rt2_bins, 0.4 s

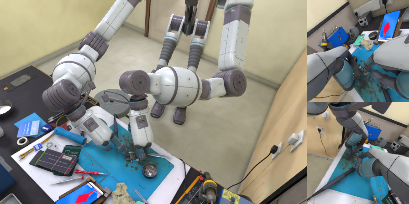R 852 -112 7, -20 16 -97, 50 86 4, 0, tips 44 96 117, 40 136 149, 8 50 80. L 852 1 23, 0 -1 -100, -76 -65 0, 0, tips 24 -48 133, 28 -66 135, 9 -55 81. Camera 1230 119 675, -69 -15 -71, -29 95 8

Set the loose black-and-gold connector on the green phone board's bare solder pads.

0 128 128 127 128 128 128 255 128 128 128 128 128 128 128 128 128 129 126 125 128 128 128 255 128 128 128 128 128 128 128 128 128
